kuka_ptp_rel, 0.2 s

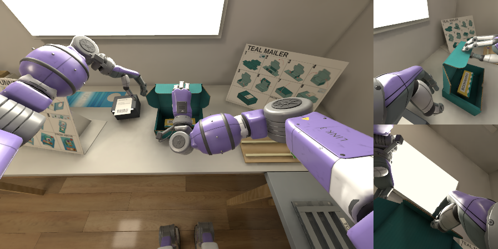R joints 89 19 -110 103 -45 -102 107, 557 -3 1005, 94 -6 -33, 33 -2 94, 3, tips 14 40 124, 22 58 126, 4 58 127, -13 57 124. L joints 93 34 -61 53 100 -78 -22, 594 174 962, -39 -23 -89, -71 69 14, 33, tips 15 -23 124, 21 -71 126, 4 -71 125, -12 -71 122. Torso joints 452. Base. Camera 150 -5 1329, 59 -4 -80, -7 -100 0

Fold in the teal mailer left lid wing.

R: PTP_REL {A1 1.71, A2 2.34, A3 5.46, A4 6.35, A5 9.81, A6 2.84, A7 -5.28}
R: GRIP(5.6)
R: SET_thumb({thumb_x -0.3, thumb_y -2.5, thumb_z -0.2})
R: SET_index({index_x 0.1, index_y 2.3, index_z -0.2})
R: SET_middle({middle_x 0.0, middle_y 2.6, middle_z -0.2})
R: SET_ring({ring_x 0.4, ring_y 2.6, ring_z -0.7})
L: GRIP(33.2)
